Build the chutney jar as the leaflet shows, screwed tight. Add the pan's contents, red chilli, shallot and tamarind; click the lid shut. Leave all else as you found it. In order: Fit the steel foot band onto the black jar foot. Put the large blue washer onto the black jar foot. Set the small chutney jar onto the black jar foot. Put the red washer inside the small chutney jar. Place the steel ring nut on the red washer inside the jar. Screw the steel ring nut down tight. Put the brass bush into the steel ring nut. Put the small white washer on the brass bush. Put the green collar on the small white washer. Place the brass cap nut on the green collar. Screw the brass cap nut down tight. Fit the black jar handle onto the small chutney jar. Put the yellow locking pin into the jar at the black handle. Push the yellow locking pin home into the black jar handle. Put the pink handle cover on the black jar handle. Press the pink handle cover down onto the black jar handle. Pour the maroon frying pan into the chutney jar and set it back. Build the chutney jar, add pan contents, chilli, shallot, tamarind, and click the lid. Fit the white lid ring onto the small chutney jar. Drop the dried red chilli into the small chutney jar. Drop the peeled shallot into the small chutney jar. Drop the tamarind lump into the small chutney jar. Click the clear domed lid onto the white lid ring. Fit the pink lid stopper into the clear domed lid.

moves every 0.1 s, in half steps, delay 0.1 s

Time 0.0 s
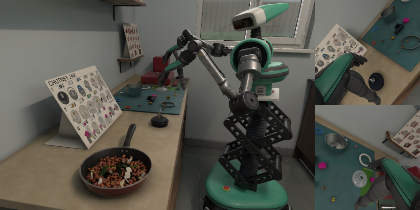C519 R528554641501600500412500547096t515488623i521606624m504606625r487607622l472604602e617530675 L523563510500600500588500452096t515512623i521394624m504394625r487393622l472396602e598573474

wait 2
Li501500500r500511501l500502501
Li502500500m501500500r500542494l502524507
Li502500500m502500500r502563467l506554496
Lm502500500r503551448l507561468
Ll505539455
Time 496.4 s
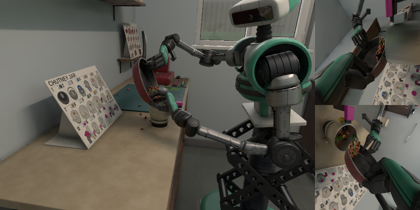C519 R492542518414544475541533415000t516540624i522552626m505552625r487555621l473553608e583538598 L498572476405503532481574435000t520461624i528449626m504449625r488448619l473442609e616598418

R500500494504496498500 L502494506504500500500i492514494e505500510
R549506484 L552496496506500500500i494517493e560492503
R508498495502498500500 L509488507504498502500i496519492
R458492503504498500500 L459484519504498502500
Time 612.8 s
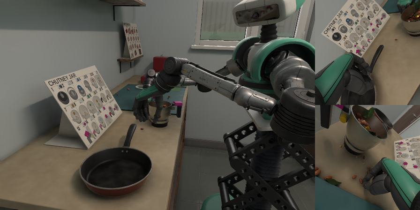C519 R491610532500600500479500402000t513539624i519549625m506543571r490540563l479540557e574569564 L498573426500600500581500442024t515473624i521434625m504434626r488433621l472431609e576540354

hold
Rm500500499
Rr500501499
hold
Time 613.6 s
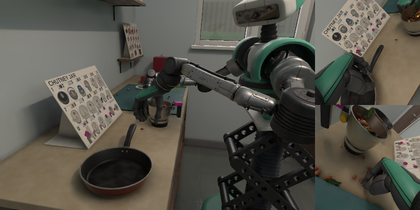C519 R491610532500600500479500402000t513539624i519549625m506543570r490541562l478540556e574569564 L498573426500600500581500442042t515482626i521421626m504427626r488430622l472430609e576540354

Rm500500499 Lt500546481i500461484m500450483r500448485l494455483
Rt502506498i501496498r500500499 Lt499528483i500478488r501459485l497462480
Rt502507499i501495498m500500498r500500498l501501499 Lt500511491i500488492l499475481
Ri500495498m500500498l501501498 Lt501504496i500494496m500495496r500489493l502488488
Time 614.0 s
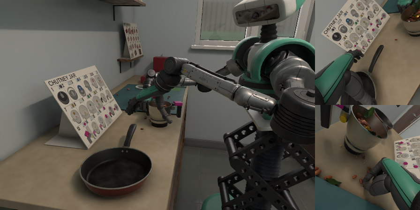C519 R491610532500600500479500402000t513539623i519548625m506544569r490541562l478540556e574569564 L498573426500600500581500442096t514534608i521375610m504373611r488376609l467384593e576540354

Rt502508499m500501498r500501498 Ll502494493
Ri499496498l500500499
Rt503508498m500500499
Rt502503499i499504501
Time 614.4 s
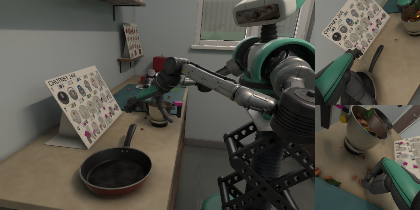C519 R491610532500600500479500402000t512539625i518547624m506544567r490542560l479540554e574569564 L498573426500600500581500442096t516537606i521370607m504370608r487369604l470377586e576540354

Rt502502499m500499503r500499503l500499502
Rm500500505r500499504l500499503
Rt502503499i500502500m500500505r500499504l500499504
Rt502504499i500500499
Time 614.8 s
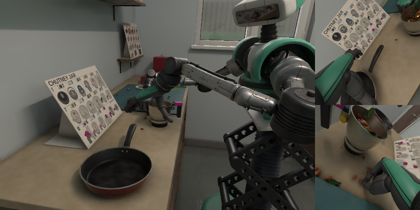C519 R491610532500600500479500402000t512539624i518549625m506544571r490541563l478539556e574569564 L498573426500600500581500442096t516537606i521370607m504370608r487369604l470377586e576540354

Rt502505499m500500501l501500500
Rt502504499i500501500m500500499
Rt502503499m500500499
Ri500502500
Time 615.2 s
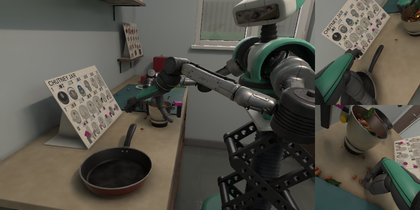C519 R491610532500600500479500402000t512539624i518549625m506544572r490541564l479539557e574569564 L498573426500600500581500442096t516537606i521370607m504370608r487369604l470377586e576540354

Ri500502500
hold
Rr500500499
hold
